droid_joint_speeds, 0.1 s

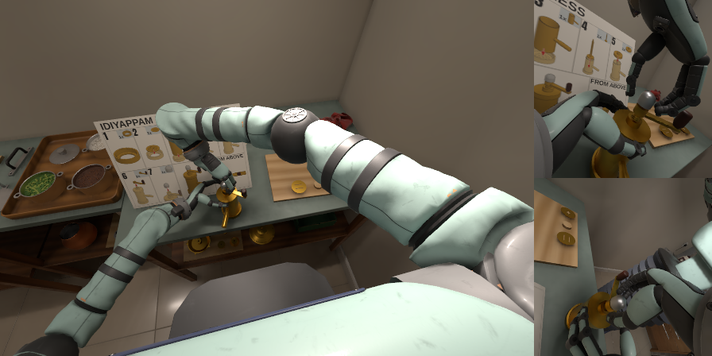R joints 85 -2 -83 42 158 -144 -103, 409 36 168, -1 1 -100, -77 -64 0, 32, tips 12 17 104, 20 61 105, 6 62 105. L joints 9 28 -32 97 93 -32 25, 410 41 113, -11 -93 -34, -99 12 0, 58, tips 14 -2 105, 20 -73 106, 6 -73 105. Torso joints 363. Base. Head -13 54. Camera 77 -14 662, 55 -13 -83, -22 -98 1

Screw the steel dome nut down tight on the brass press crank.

[0.07, 0.09, -0.19, 0.86, -0.83, 0.00, -1.28, 0.60, 0.000, 0.000, 0.000, 0.000, 0.000, 0.000, 0.000, 0.000, 0.000, 0.00, -0.02, 0.00, -0.04, 0.04, 0.00, -0.06, 0.46, 0.000, 0.000, 0.000, 0.000, 0.000, 0.000, 0.000, 0.000, 0.000, 0.010, 0.000, 0.000, 0.00, 0.00, 0.00]
